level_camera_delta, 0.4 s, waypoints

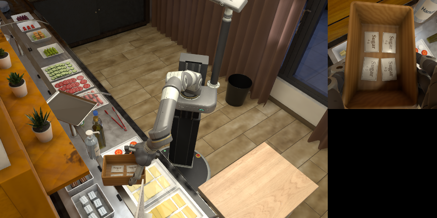R -105 1142 765, -45 89 4, -4 -6 100, 125, tips 0 -78 177, 30 71 178, 0 70 178, -30 74 179. Camera 2512, 3 70 71, 100 -4 0

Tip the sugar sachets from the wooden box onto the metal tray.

R510480543496514494485t500523503i500485501m500485501r500494501
